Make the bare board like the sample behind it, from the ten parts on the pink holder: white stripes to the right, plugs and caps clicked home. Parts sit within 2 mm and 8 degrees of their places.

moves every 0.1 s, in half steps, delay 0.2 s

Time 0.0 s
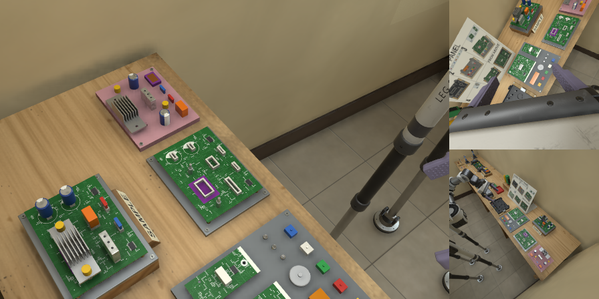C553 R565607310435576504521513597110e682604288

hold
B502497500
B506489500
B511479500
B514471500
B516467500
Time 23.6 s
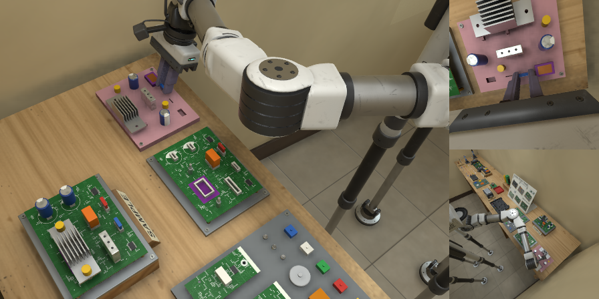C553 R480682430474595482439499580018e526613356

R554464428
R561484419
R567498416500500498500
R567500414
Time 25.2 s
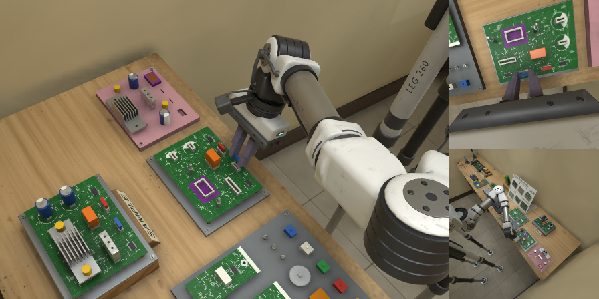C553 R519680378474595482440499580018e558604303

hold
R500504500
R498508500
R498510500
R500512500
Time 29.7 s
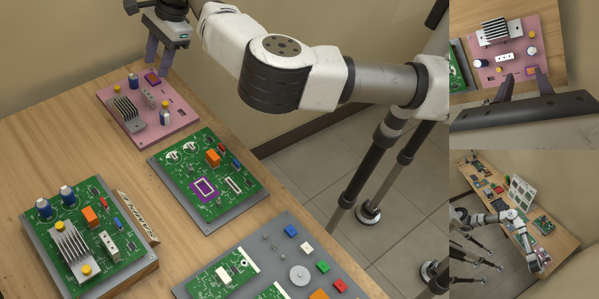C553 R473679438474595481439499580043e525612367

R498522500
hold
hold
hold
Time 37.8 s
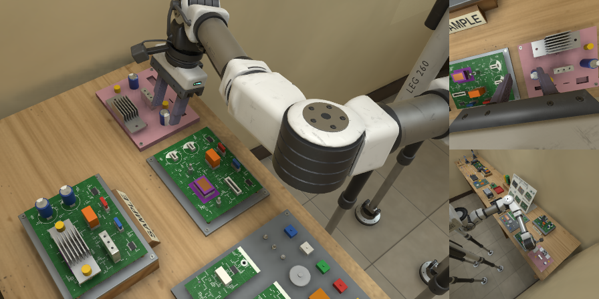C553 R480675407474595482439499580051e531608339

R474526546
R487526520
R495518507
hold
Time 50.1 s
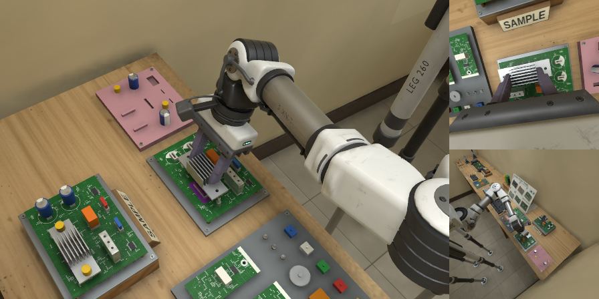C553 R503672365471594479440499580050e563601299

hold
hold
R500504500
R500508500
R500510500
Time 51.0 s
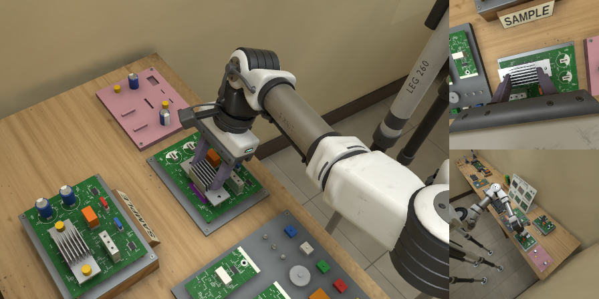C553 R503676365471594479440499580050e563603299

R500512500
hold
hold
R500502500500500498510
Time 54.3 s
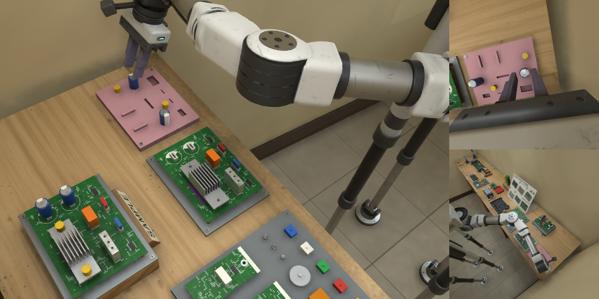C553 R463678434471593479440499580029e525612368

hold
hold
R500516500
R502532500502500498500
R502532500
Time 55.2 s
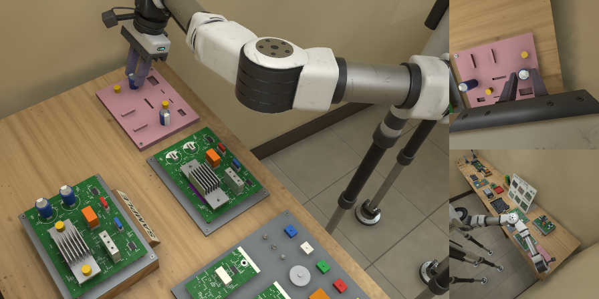C553 R463684434471593479440499580029e525615368

R500500500500500500481
hold
R500502500
hold
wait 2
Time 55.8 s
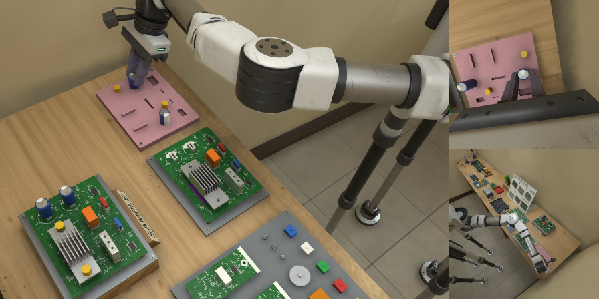C553 R463684434471593479440499580021e525615368

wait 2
R500476498
R503452492
R516438468
R530448441
R541468418
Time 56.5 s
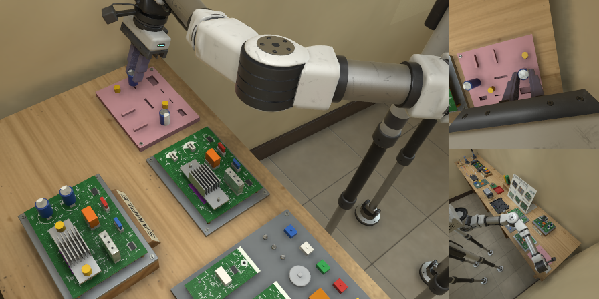C553 R464678433471593479440499580020e525611364

R546488409
R549498404
R549500404
R549500404
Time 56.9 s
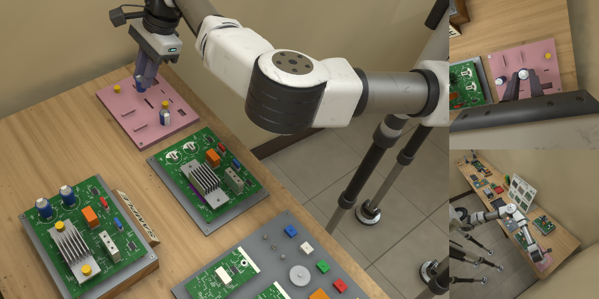C553 R472672416470593479440498580020e530606344

R549500404
R549500404
R548502408
R536510428
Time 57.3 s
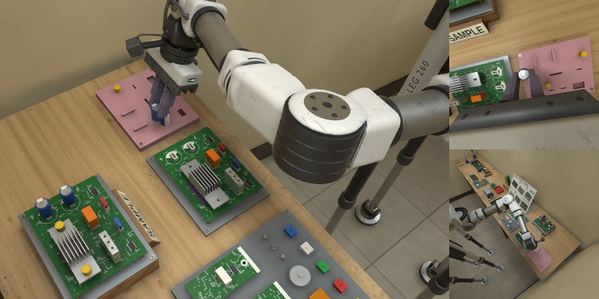C553 R481672396470593479440498580020e539603325

R524516454
R511518478
R503514494
R500508500
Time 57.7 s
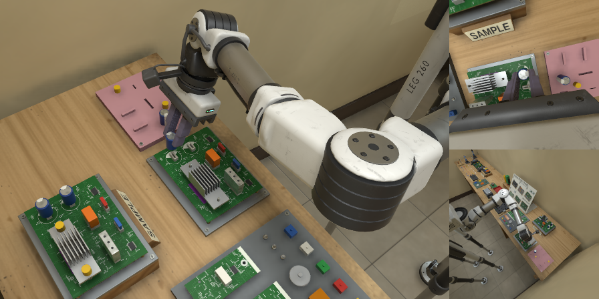C553 R488674383470593479440499580020e546603315

hold
hold
hold
R500504500
R500508502
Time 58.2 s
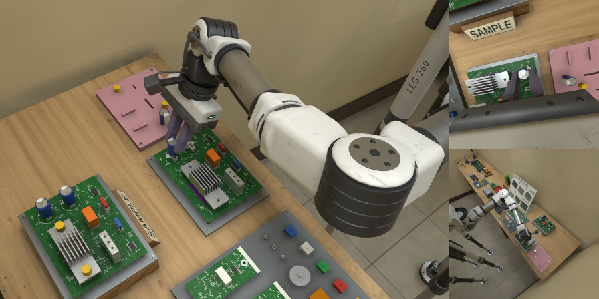C553 R488676383470593479440499580020e546603315

R500510502
R500510500
R502512498
R502516498502500498500
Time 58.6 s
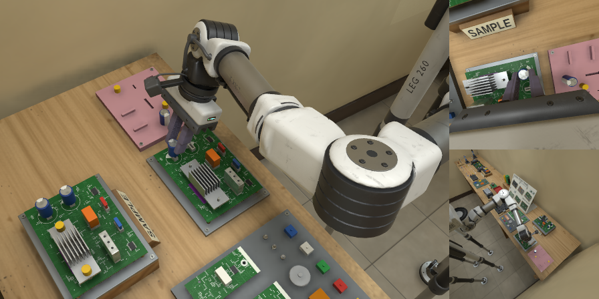C553 R488677383470593479440499580020e545604315

R500522500
R498526502501500496500
R498524502
R498520502501500496500
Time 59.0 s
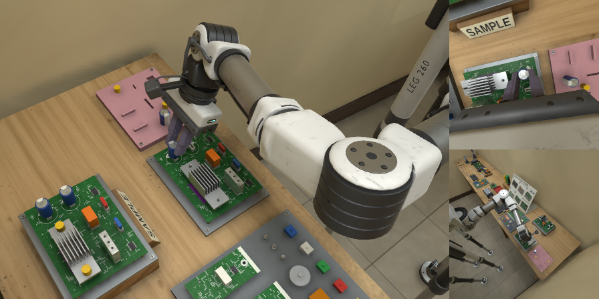C553 R488679383470593479440499580020e545605316

hold
hold
R500512500502500498500
R500506500502500500500
R500502500
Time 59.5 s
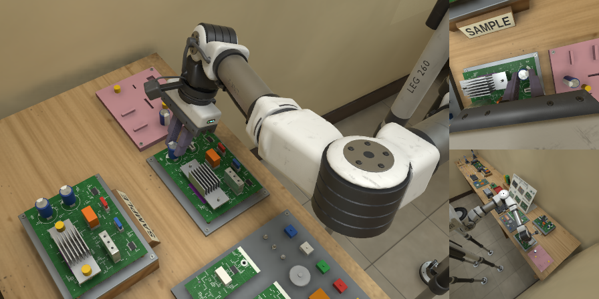C553 R488679383471593479440499580020e545605316

R500498500500500502500
hold
R498496500
hold
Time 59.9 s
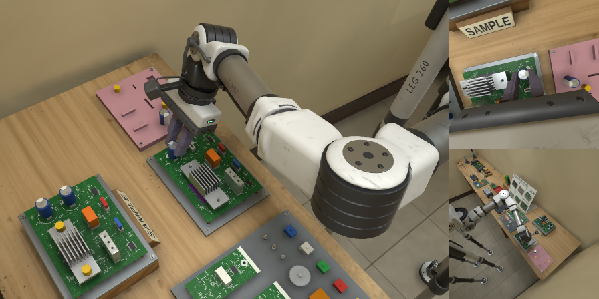C553 R488679383470593479440499580020e545605316

hold
R500498500500500502510
R500500500500500502509
hold
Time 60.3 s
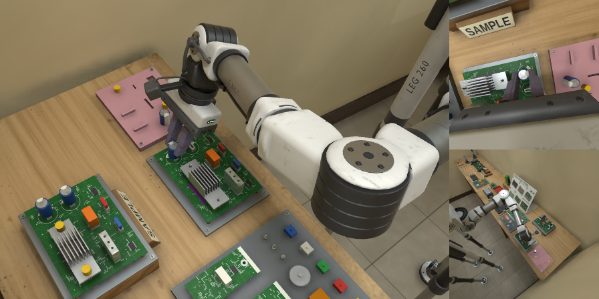C553 R488679383471593479440499580020e545605315

hold
hold
hold
hold
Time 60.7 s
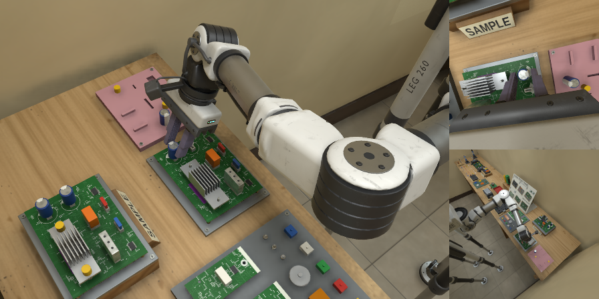C553 R488679383470593479440498580029e545605315

hold
R498472502
R497448506500506498500
R494446517499530496500
R491464525499560492500
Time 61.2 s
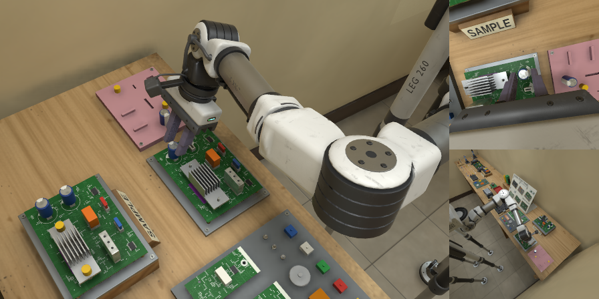C553 R488674383470593479441499580029e545602315

R490480528498584488500
R492488527500598486500
R494496529500606486500
R494498531500608486500
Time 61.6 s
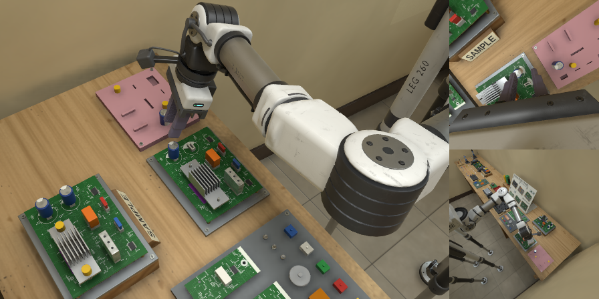C553 R486668389470595494490503599029e548601313

R495500533498606486500
R497500533498606486500e484532512
R496500531495608491500e478532519
R496502529493608493500
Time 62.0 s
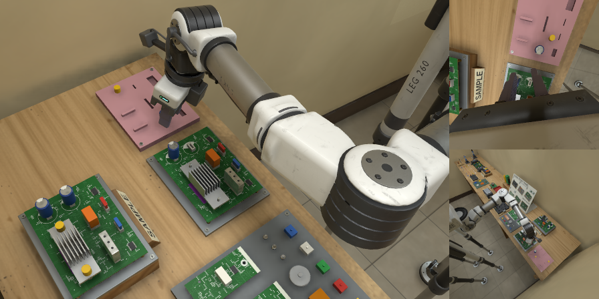C553 R485668396484598512568501574029e547606313

R494502527490608497500
R493504525488608500500
R493504523488608502500
R495506521488608504500
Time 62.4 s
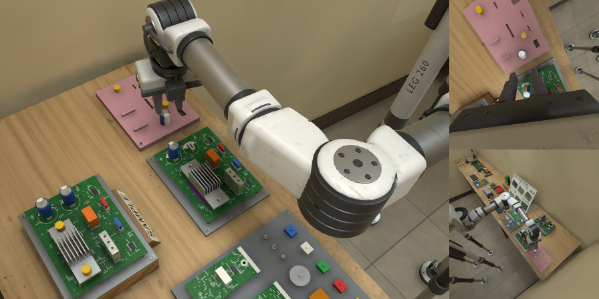C553 R484668401495599513599503516029e541610320

R494508517486606504500
R494510515486604504500
R492518517488590502500
R493526519492570501500
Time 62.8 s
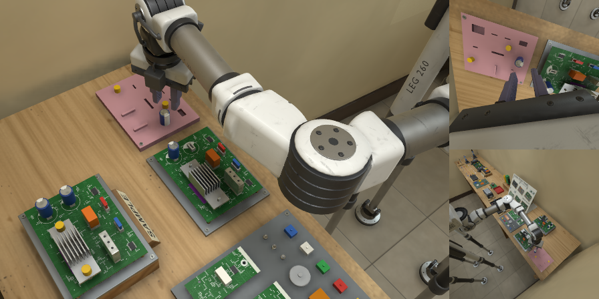C553 R483670405499600505583503444029e536610328

R494538517496538501500
R495546511498514500500
R499538506
R500522502
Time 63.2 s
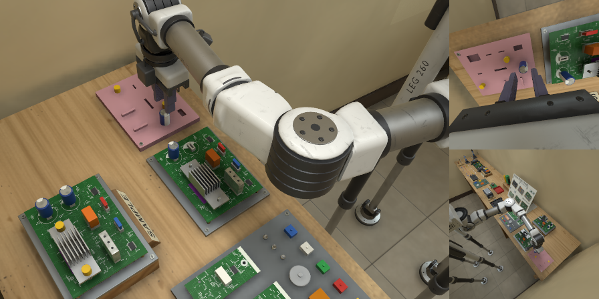C553 R482677408500600501560501420029e533614333

R500508500
hold
hold
hold
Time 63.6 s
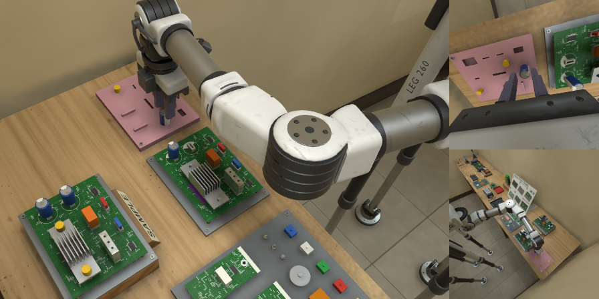C553 R482680408500600501560501420029e533615333

R498502498500500502500
R497504496
R497512496
R500518498
R500518500
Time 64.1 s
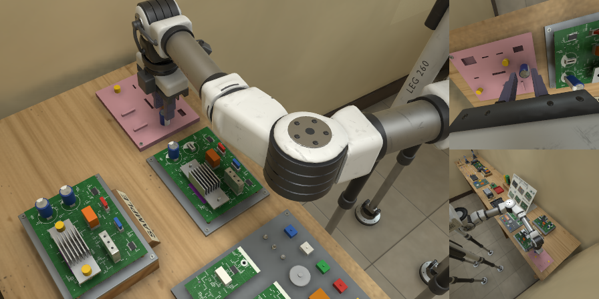C553 R481681408499600501560501420029e533615332

R500514500
hold
hold
hold
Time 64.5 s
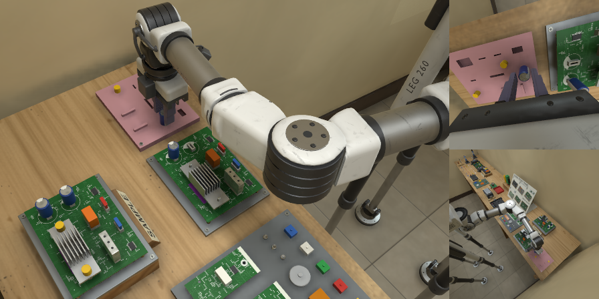C553 R481684408499600501560501420029e533617333

R500500500500500500480
R500502500
hold
hold
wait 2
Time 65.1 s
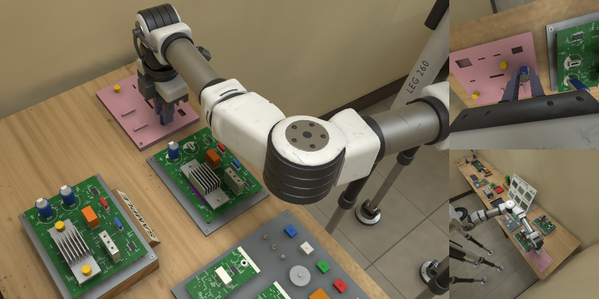C553 R481684408499600501560501420020e533617333

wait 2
R502474498
R503450495500494500500
R509448489498470500500
R512466486498442500500
R514482484500416500500
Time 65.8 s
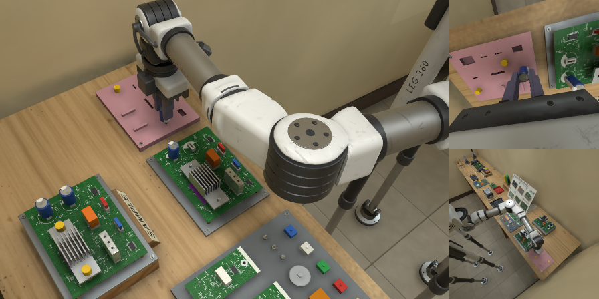C553 R482678407499600501563501423020e534613331

R514490484500402500500
R516494482500396498500
R516498482500396498500
R515500480500394500500e513496478
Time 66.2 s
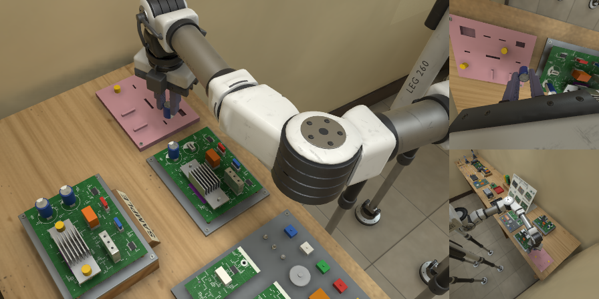C553 R485674404499600500596501472020e536610328

R517500479500394500500e513498478
R517498477500394500500
R517498477500396500500
R517500479500396500500
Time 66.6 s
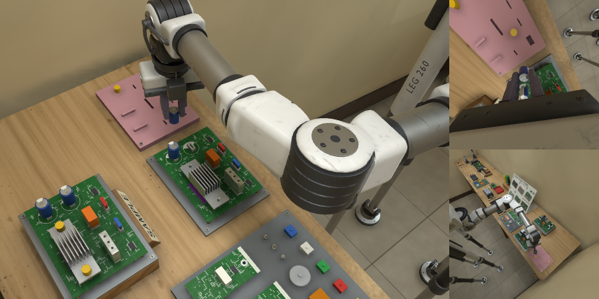C553 R488674400500600500590500544020e539609323

R517500479500394500500
R517500479500394500500
R517500477498394500500
R517500477498396500500
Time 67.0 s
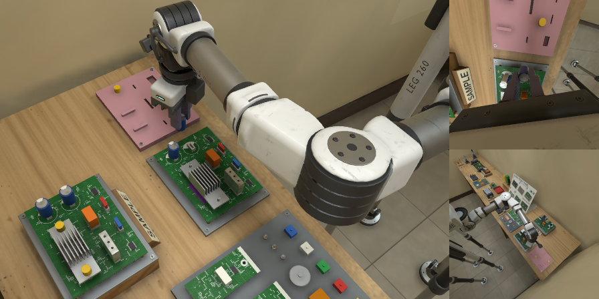C553 R492674395499600501527500596020e542606319

R517500479500398500500
R516502482500406502500
R512504484500422500500e512496486
R507508491500452500500
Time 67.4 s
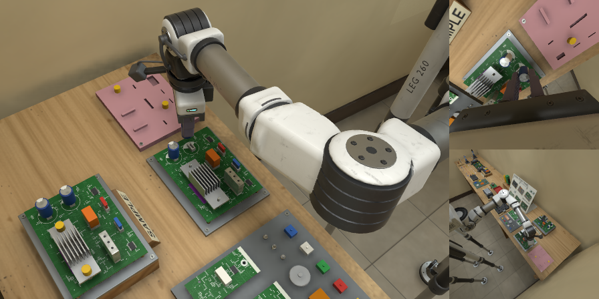C553 R495674391499600500465499594020e546602315

R503512495
hold
hold
hold
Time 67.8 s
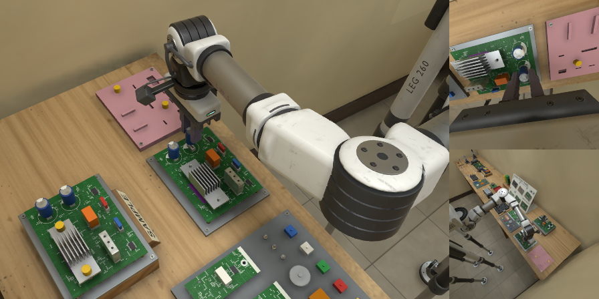C553 R496676389499600500440499580020e547603314

R500504500
R500508500
R500510500
R500510498
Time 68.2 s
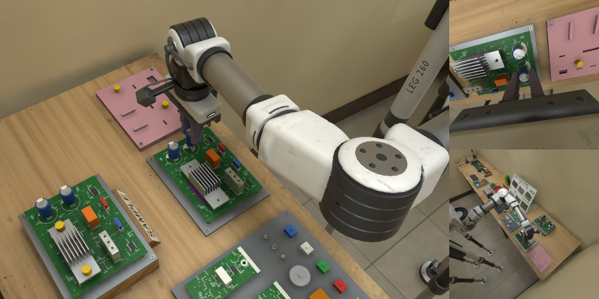C553 R496677389499600500440499580020e547603314

R502512498
R502516498
R500522500
R498526502499500496500
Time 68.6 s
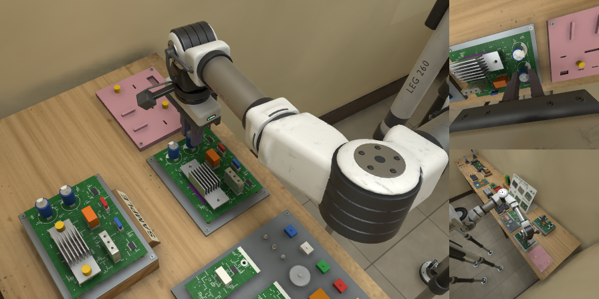C553 R496678389498600500440499580020e547604314

R498524502
R498524502
R500520502500500500500
hold
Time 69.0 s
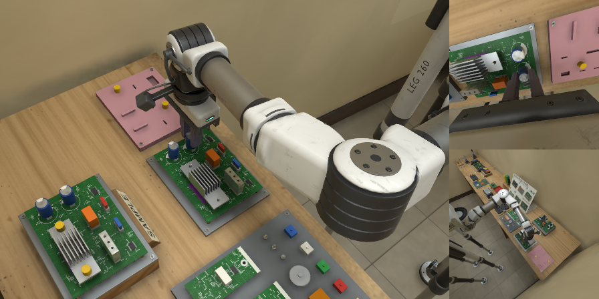C553 R496679389500600500440500580020e546605315

hold
R500512500502500500500
R500506498
R500502500
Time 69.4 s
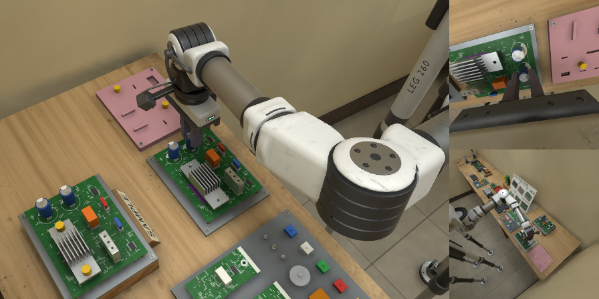C553 R496679389499600499440500580020e546604315

R500498500500500502500
R500496500
hold
hold
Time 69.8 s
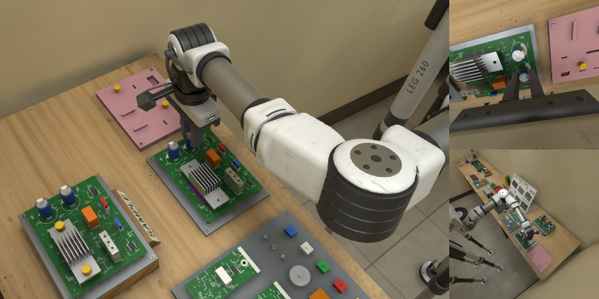C553 R496679389498600500440499580020e546604314

R500498500502500500510
R500500500500500500509
R500500500500500500500
hold
hold
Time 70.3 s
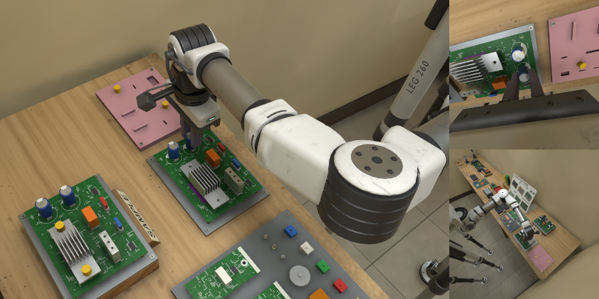C553 R496679389498600500440499580020e546604314

hold
hold
hold
R498476502
R495452509
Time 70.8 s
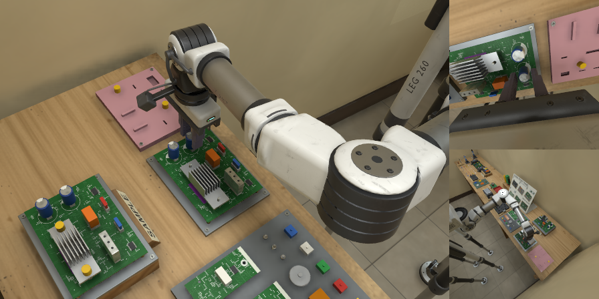C553 R496679389499600500440499580029e546604314

R484450529495500507500
R473468552490500514492
R460484576485500520500
R454496587481500523500
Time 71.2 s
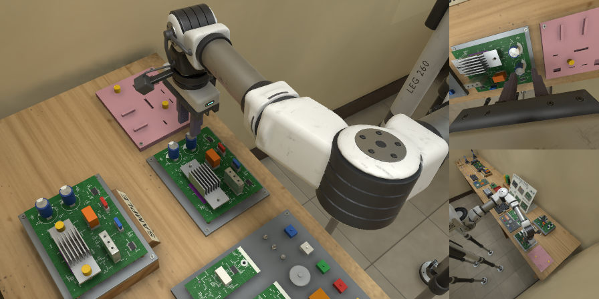C553 R493670395494600497440499580029e543599319

R452506590480500527500
R455514581480500527500
R466530563487500520500
R478546545493500509500
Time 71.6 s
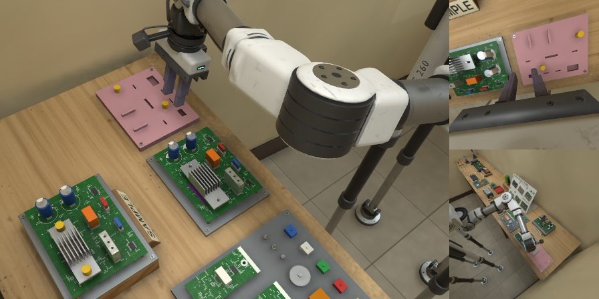C553 R484671412477596484440499580029e533596340

R487554526
R494548513500500502500
R499536504
R500520500
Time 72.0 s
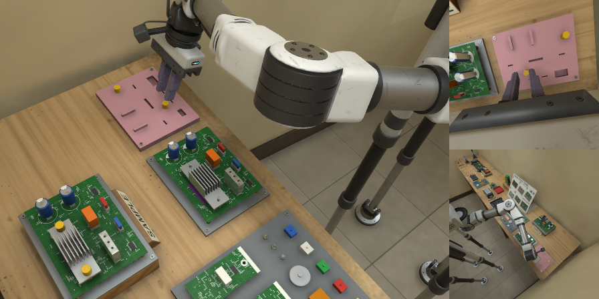C553 R481681419473594481439499580021e529601349

R500510500
hold
hold
hold
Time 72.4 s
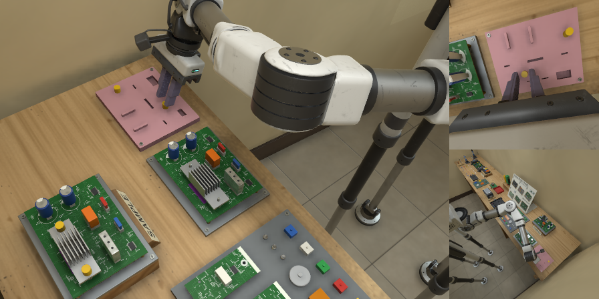C553 R481683419473594481439499580021e529603349

R502502500
R504508501500500498500
R502516502
R500520502
R500518500
R502514500
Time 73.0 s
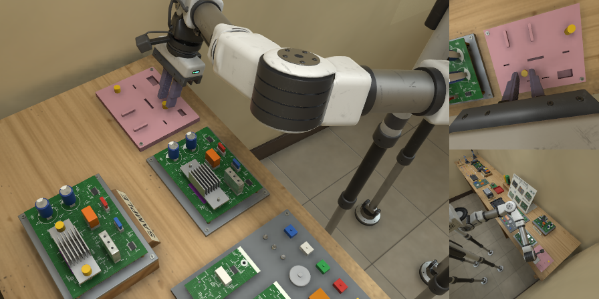C553 R481686419474594481439499580021e528604350

hold
hold
hold
R498500500502500500479
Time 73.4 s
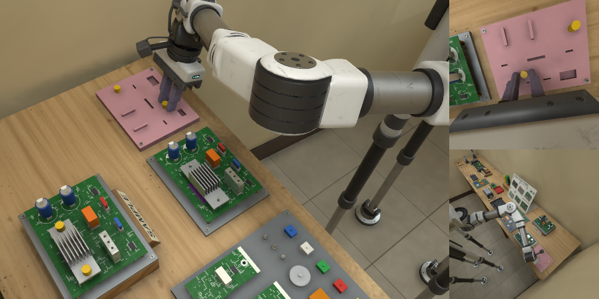C553 R482688419474594481439499580021e528605350

R498502500
R500502500500500500500
hold
hold
hold
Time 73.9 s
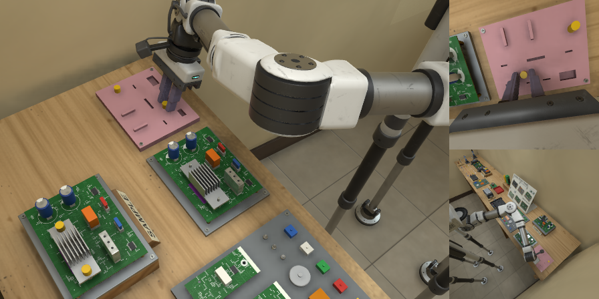C553 R481688420474595481439499580014e528605350

hold
hold
R500474498
R503446492
R510424468
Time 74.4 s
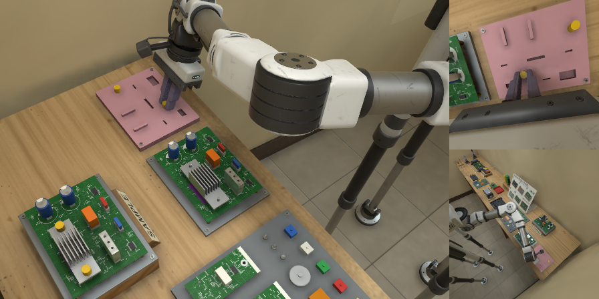C553 R482687419474595481440499580013e529604349

R520426441
R529448415
R534476400
R538494394
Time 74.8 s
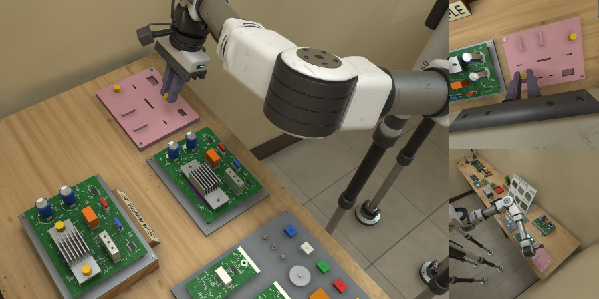C553 R486672406473594481440499580013e534595338

R538498394
R538500394
R534502398
R529508417
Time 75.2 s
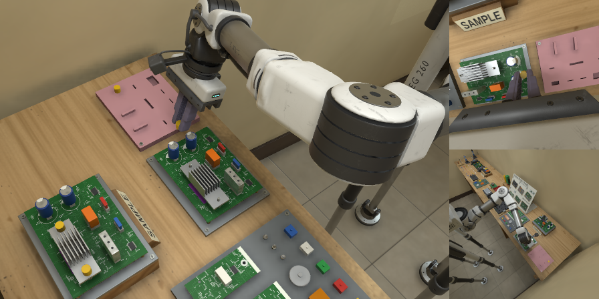C553 R492672387473594481440499580013e546591319

R521516445
R510518472
R503516490
hold
